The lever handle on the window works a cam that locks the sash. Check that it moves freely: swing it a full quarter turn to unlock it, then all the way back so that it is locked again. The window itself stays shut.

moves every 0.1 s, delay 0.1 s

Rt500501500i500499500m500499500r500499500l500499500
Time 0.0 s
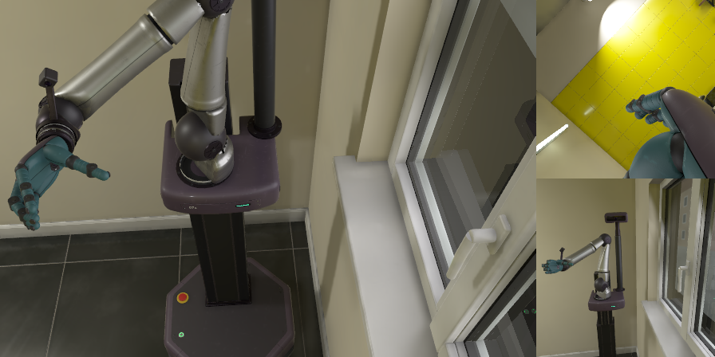C551 R426652365575493434434479428096t515488623i521606624m504606625r487607622l472604602e473628460

R504501498501499501500t500505501i500495501m500495500r500495500l500497502
R512504493503496504500t500504501i500494501
R525508487505493507500t500506501i500494501m500495500r500495500
R539512481508489511500m500495500r500496500l500498501
R551516478511487514500t500509502i500497501m500499500l500497502
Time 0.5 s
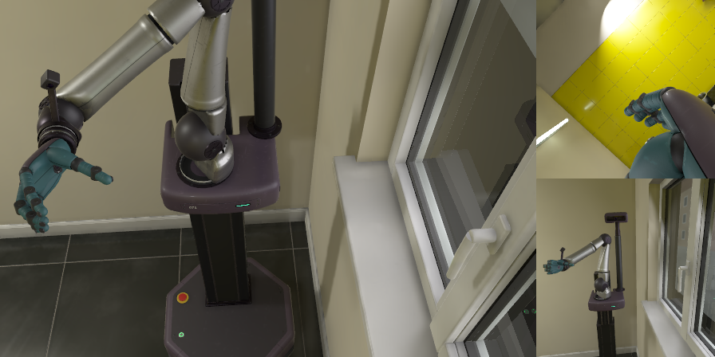C551 R429653363577497436437479425092t515493624i521599625m504601625r488601622l472602604e473628460

R560519478512486517500t500501500i500501500r500498500
R565521480513486517500t500507501i500497500m500498500
R569522482513486517500t500512501i500493501m500496500
R571522484514487517500t500516501i500491501m500495500
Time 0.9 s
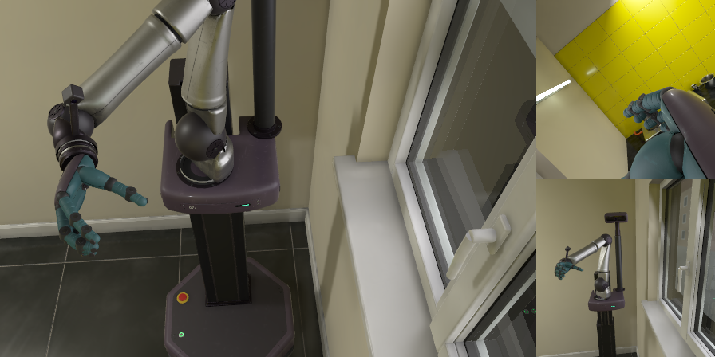C551 R446660357584516448452480415085t515499625i521597626m504599625r488598622l472597606e474628463

R572521486513487516500t500493499i500503499m500501500
R573520488513487515500m500501500e506504513
R574519490512488514500m500502500e504503510
R575517492511488513500
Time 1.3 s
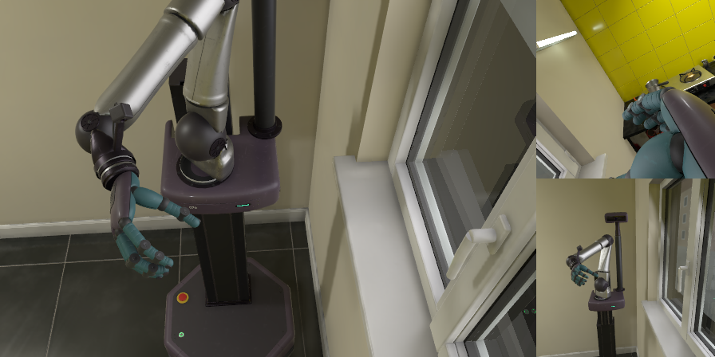C551 R469667353586537465468486406080t515501626i521595626m504597625r488598622l472597606e476629468

R575515493509489512500
R575513494508489510500
R576511494507490509500
R577510495507490508500
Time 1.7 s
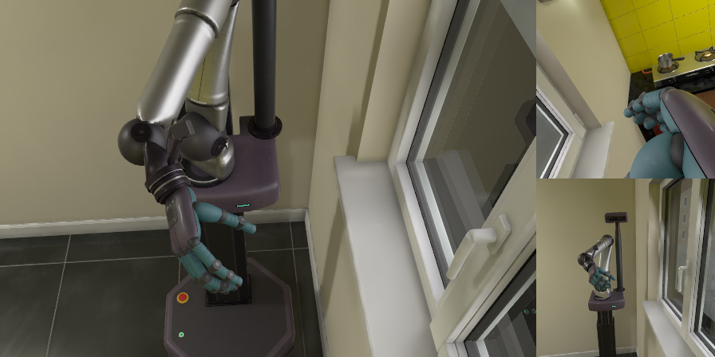C551 R492673350583552480481493402086t515496625i521597625m504598625r488598622l472597606e475630470

R577508495506490507500
R577506495504491505500
R577504495503491504500
R577503495502491503500
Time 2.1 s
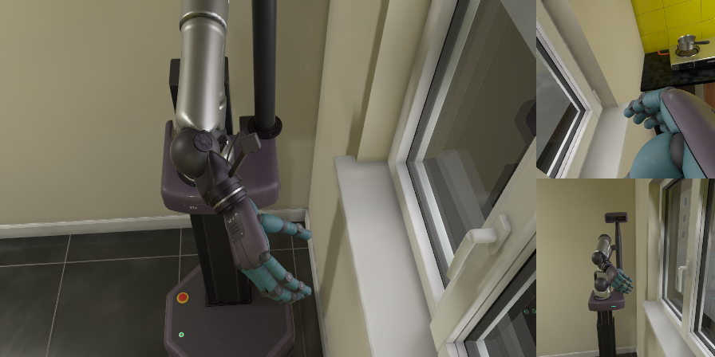C551 R516676349580559493492499400086t515496625i521597625m504598625r488598622l472597606e470628466

R577501496501492502500
R572499496500492501500
R564497496499494500500
R551496497499495499500
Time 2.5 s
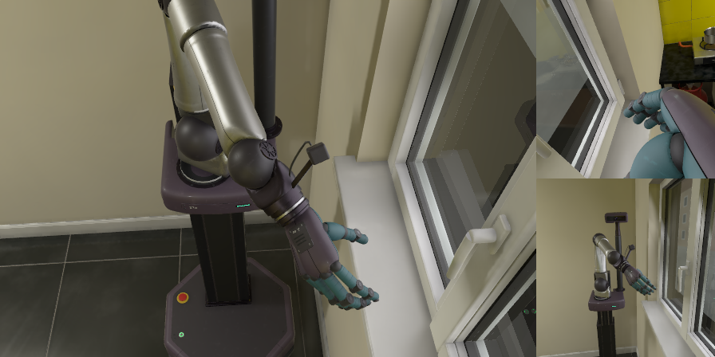C551 R540678348578562502502501400086t515496625i521597625m504598625r488598622l472597606e462626453

R538496498499496499500
R524497499e494503476
R512498500e496502486
R504499501
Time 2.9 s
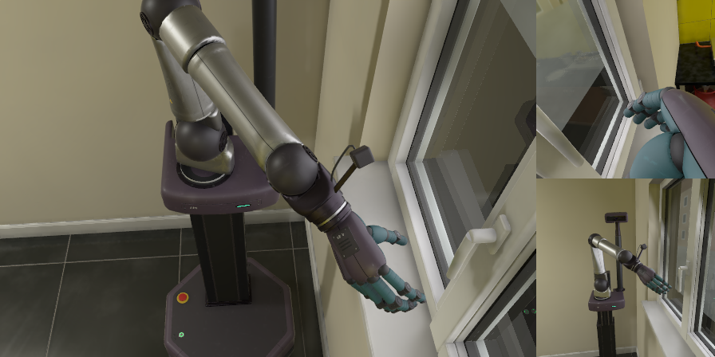C551 R554677347578562506507501400086t515496625i521597625m504598625r488598622l472597606e458627440

hold
hold
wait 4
R497498502
R496498502
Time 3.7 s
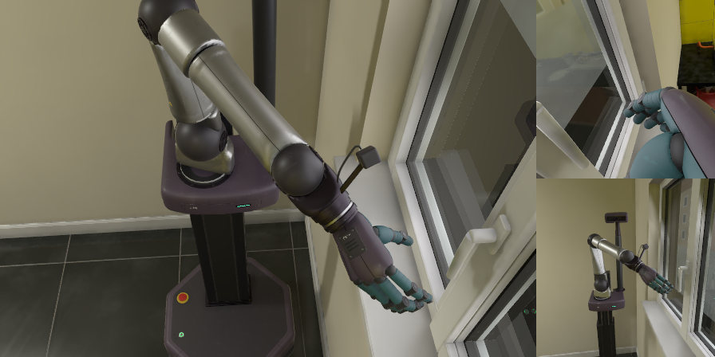C551 R556677347579562506507500400086t515496625i521597625m504598625r488598622l472597606e457627439

hold
hold
hold
R504503502
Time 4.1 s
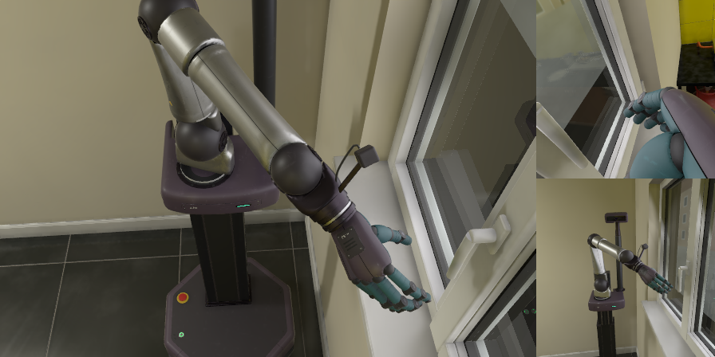C551 R555677347579562506507500400086t515496625i521597625m504598625r488598622l472597606e457627439

R510506502
R519512502
R527516501
R533519499
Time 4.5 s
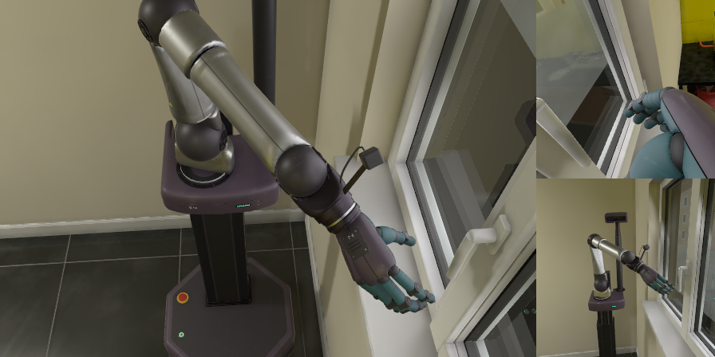C551 R558678347579562506507500400086t515496625i521597625m504598625r488598622l472597606e458628437

R536519498
R535517495
R533514494
R526509492
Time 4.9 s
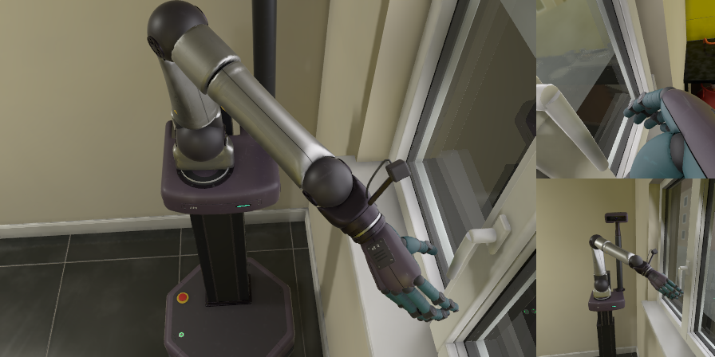C551 R568684346578562506507501400086t515496625i521597625m504598625r488598622l472597606e463629429

R519506492
R510502489
R504501486
R500499483498500500500
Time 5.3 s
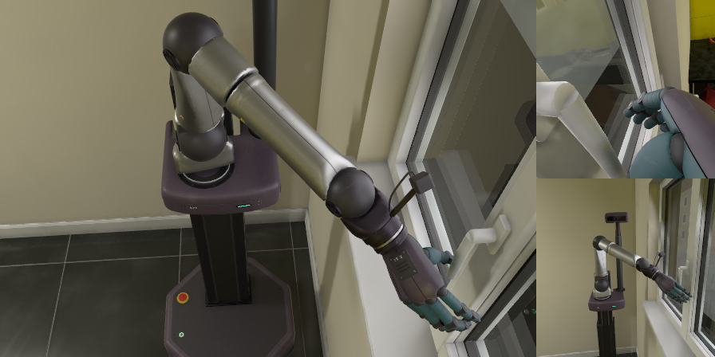C551 R576687343579562506507500400086t515496625i521597625m504598625r488598622l472597606e469631424

R498498483496500500500
R498496481492501499500t500505501
R498494480489501499500t500510502
R498490478485501499500t501514503
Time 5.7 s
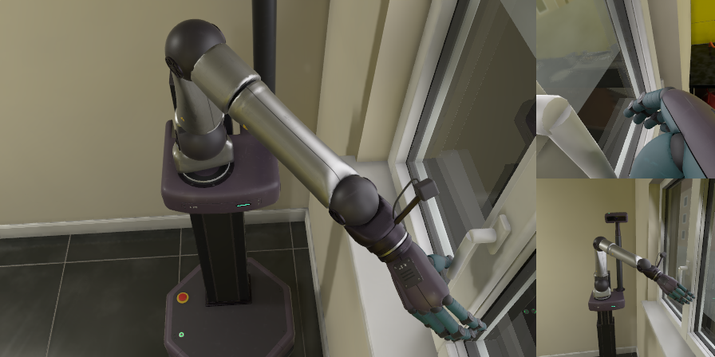C551 R577687339578562504508497400096t514486622i521597625m504598625r488598622l472597606e470632421

R498487474481501499500t501517503
R498484468478501498500t501520504
R498481466475501498500t502522504
R498477468474501498500t502524504
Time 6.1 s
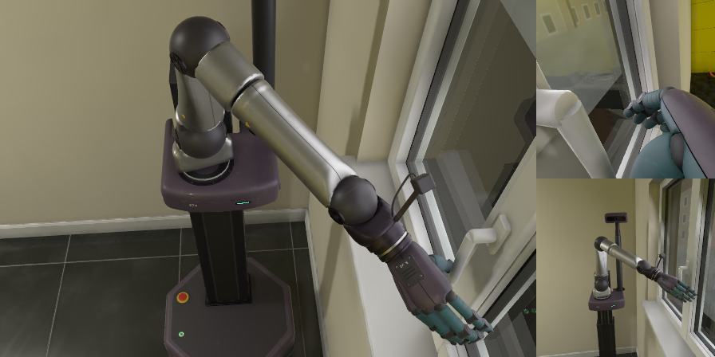C551 R577684336579561493508479403096t514485621i521597625m504598625r488598622l472597606e472632422

R498474472473501498500t502526504
R498471475473501497500t502527503
R498469478473501497500t502528503
R498467479473501497500t503528503
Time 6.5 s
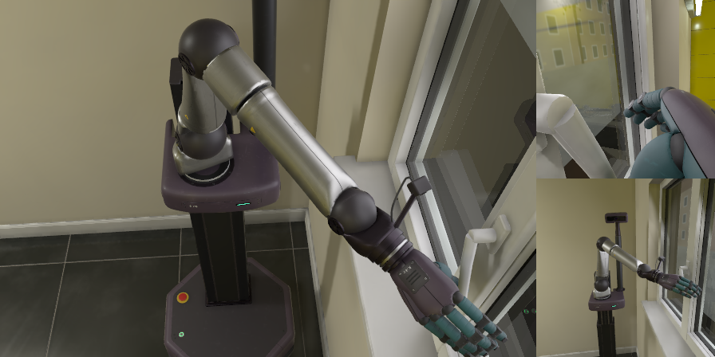C551 R578679329579556477508453412094t514489622i521597625m504598625r488598622l472597606e475633422

R498466482472501497500t503527503
R498464484472501497500
R497462486472501497500t504528503
R497461489472501497500t504529503
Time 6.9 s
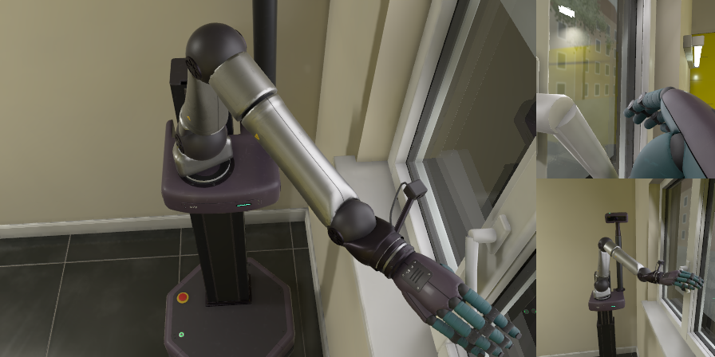C551 R578672325580546462507430429092t514491623i521597625m504598625r488598622l472597606e478634421

R497460492472501496500t504530503
R497459495472501496500t504531503
R497458498472501496500t504532503
R498458501472501496500t504533503
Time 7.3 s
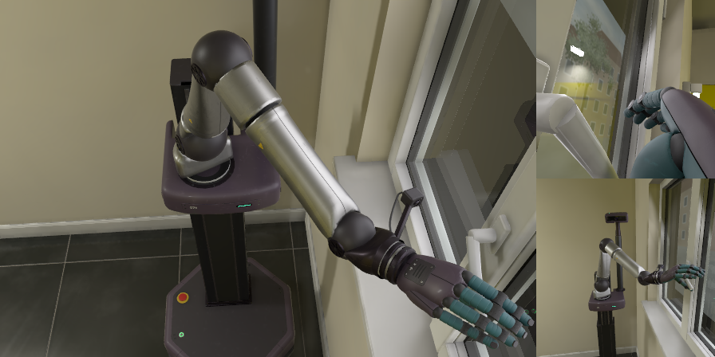C551 R578664322581532451505413452092t514490623i521597625m504598625r488598622l472597606e480635418

R498458504472501496500t504534503
R498459507473501496500t504535503
R498461509474501497500t504536503
R498464511477500497500
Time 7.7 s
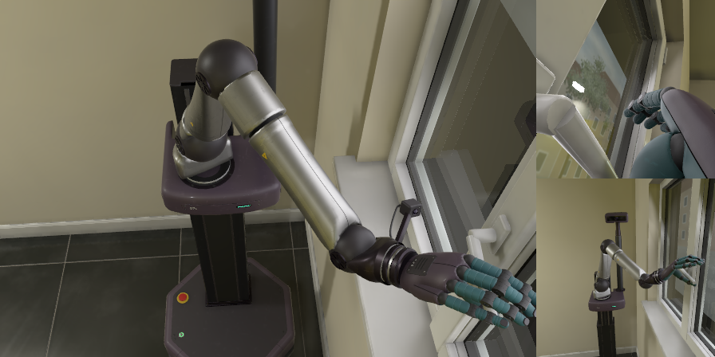C551 R578656322581515443503403478092t515490623i521597625m504598625r488598622l472597606e482637415

R498466511480500497500
R498469511484500497500
R498472511487500497500
R498475510489500497500t503536503
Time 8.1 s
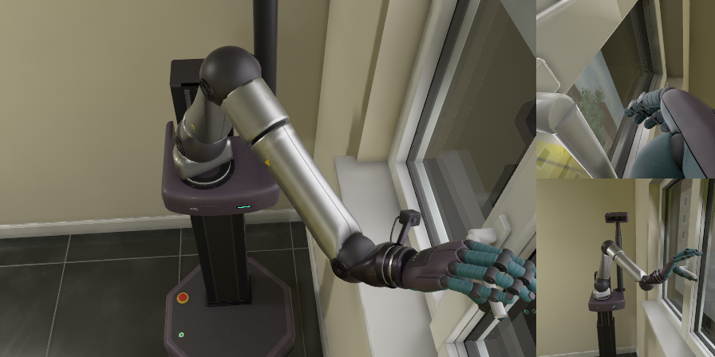C551 R578650323581502441502400499092t515490623i521597625m504598625r488598622l472597606e483638414

R498477510492499497500
R498478509494499497500
Rt502538503
Rt502538503
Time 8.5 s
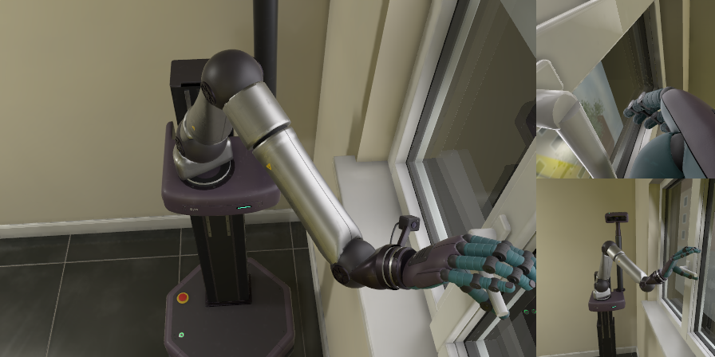C551 R578649324581497441501400507094t515488623i521597625m504598625r488598622l472597606e484639413

hold
R499479507
hold
R499481507499500498500t501538503
R498490504502500498500
R497502502505500498500
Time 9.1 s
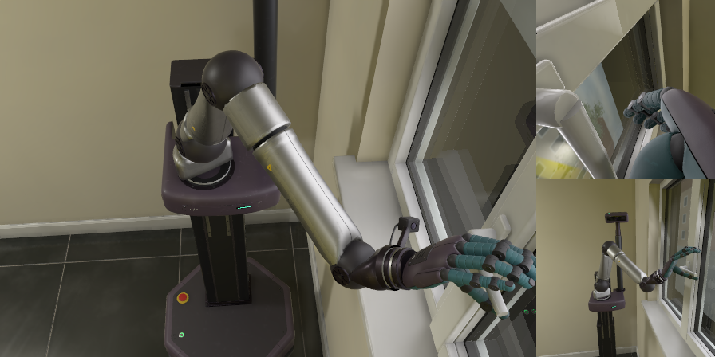C551 R578649324581496441501400508094t514488622i521597625m504598625r488598622l472597606e484639413

R496520500507500498500t502538503e507505495
R496537500507500499500
R497549500
R497554500t503513499
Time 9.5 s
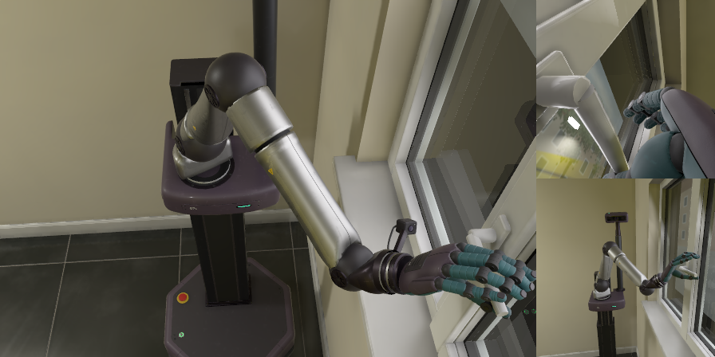C551 R578656325581499442500400502064t515518626i521597625m504598625r488598622l472597606e486640412

R498550498t500486500
R500539498t499474499
R502527500502500500500t499475499
R504522503504500501500t499485498
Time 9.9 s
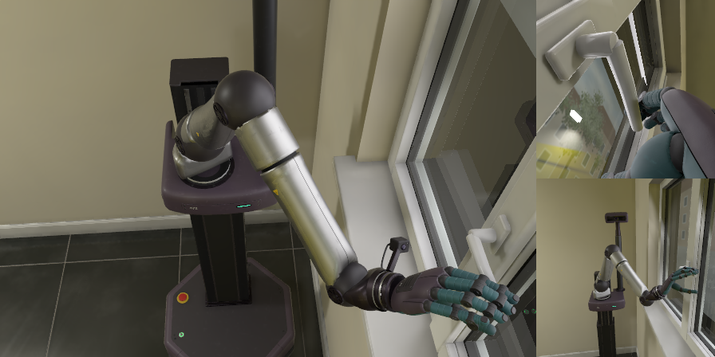C551 R577670324581499441499400500080t515507626i521602624m504600625r488598622l472597606e489645406

R507523505508500501500i500492502m500495500
R509525507511500502500i500487504m500491501
R510528510516499502500t500499500i501482505m500487501
R510530513520499503500i501477507m500483502
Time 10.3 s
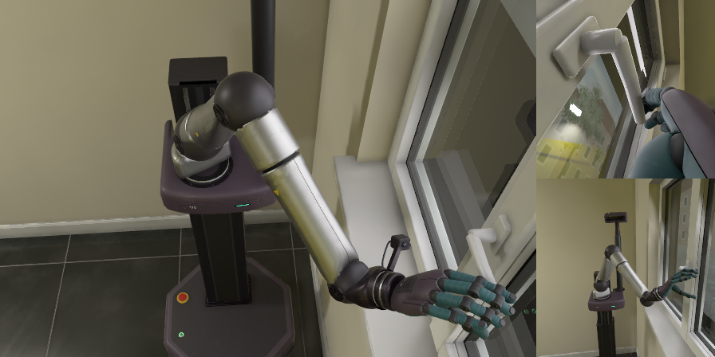C551 R578673325581503441499400493096t515497624i520613620m504609624r487598622l472597606e490645405

R509531516523499504500i502473507m500480502
R509531519525499504500i502471507m500479501
R510532522527499505500i502469507m500478501
R510531525528498505500i502469506m501478501
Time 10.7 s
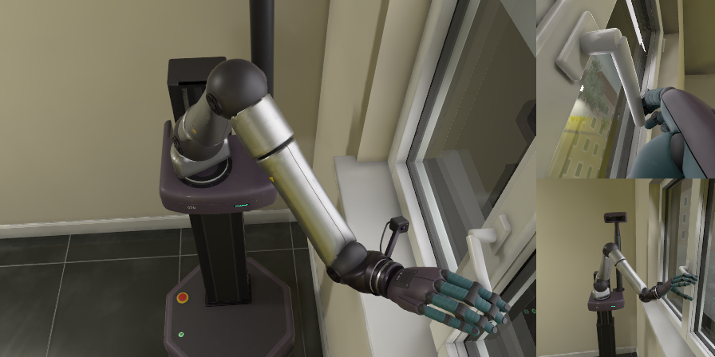C551 R578678328581516444499404471095t515496624i520608622m504605624r487598622l472597606e488642409

R509529528528498505500i502468505m501479500
R509528530529498505500i502469505m501480500
R509526532529498505500i502470504m500481500
R508524534529497505500i501471503
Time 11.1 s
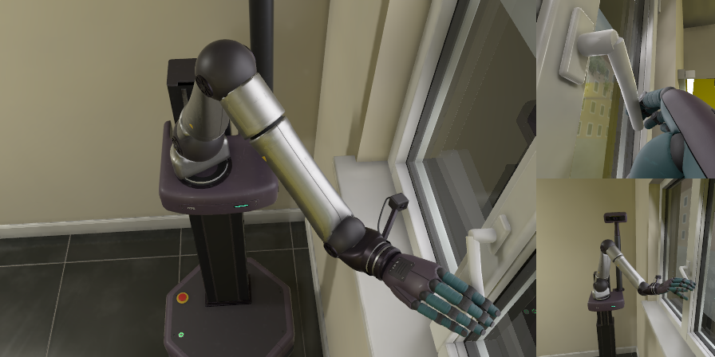C551 R577683334581532451500416445088t515496624i521600625m504597625r487598622l472597606e483637416

R508522536529497505500m500484499
R507519537529497505500i501473502
R506517539529497505500m500486499
R505514539528497505500
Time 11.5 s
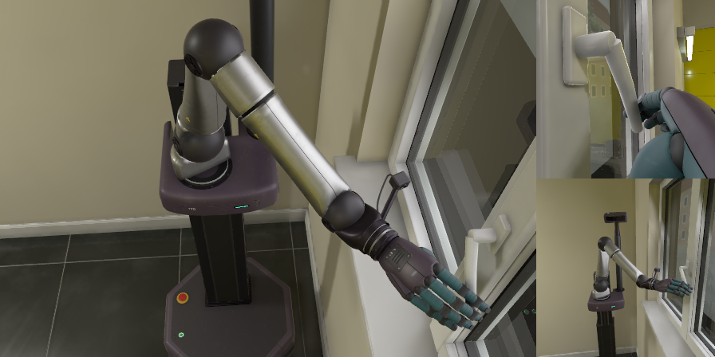C551 R577687341581545463501436423085t515496624i521597626m504595626r487598622l472597606e478633424

R505511540528497505500m500487499
R504509540527497504500m500488499
R504506540526497504500i500476502
R504504539524497504500
